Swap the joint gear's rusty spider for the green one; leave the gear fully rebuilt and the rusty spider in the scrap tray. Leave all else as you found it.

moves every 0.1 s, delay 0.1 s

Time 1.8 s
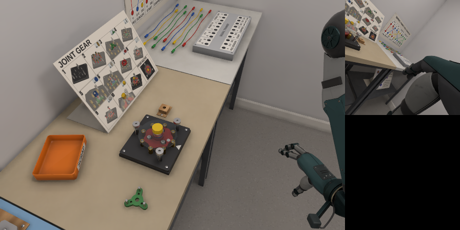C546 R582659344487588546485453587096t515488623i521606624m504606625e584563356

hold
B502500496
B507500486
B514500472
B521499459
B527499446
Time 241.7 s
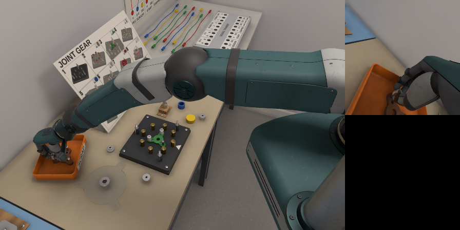C546 R405675371489599503405488529004t515537624i524556625m506557625e509576343

R500494500
R500495500t500508498
R500496500
Rt500509497m500495498
hold
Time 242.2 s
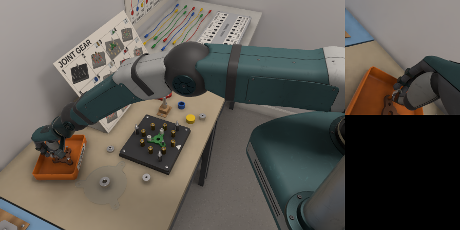C546 R405673371489599503405488529004t515537624i524556625m506557625e508573344

hold
R501492500
R504484501
R516480503500501500500
R531483505500502499500
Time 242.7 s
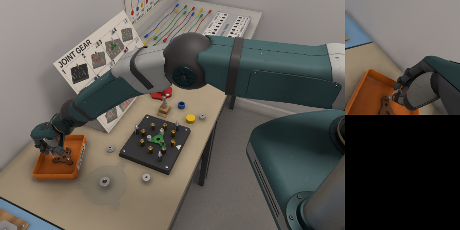C546 R406668371489599503405488529004t516537624i524556625m506557625e508569344

R543487506499503499500
R549490506499504499500
R551493507499504498500
R551495508499504498500
R551496508499505498500
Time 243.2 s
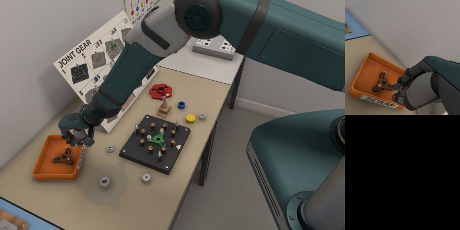C546 R429663374490599503407490535004t516537624i524556625m506557625e513546347

R552497508499505498500
R552498508499505498500
R552499508499506498500
R551500508499506498500
R552501509499506498500
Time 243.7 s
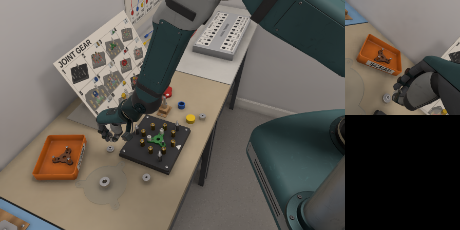C546 R456661377492600502410492544004t516537624i524556625m506557625e520532351

R552501508499507498500
R551502508499507498500
R550504509499507498500
R549506509499507498500
R541507507499507499500
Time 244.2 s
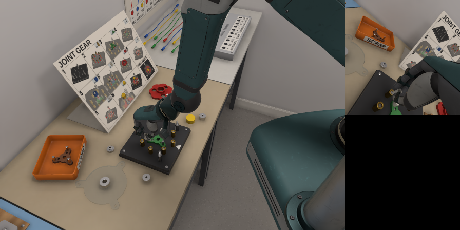C546 R483662380495600501416495555004t516537624i524556625m506557625e527525357

R530508505499505499500
R517510504
R508512502500501499500
Rt499508498
R500503501
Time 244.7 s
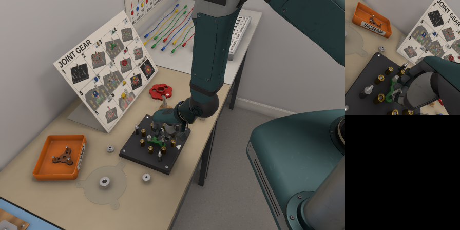C546 R494667382496600500420497560004t516537624i524556625m506557625e529528362

hold
hold
R500501501
R500503501
R500505500
R500507500
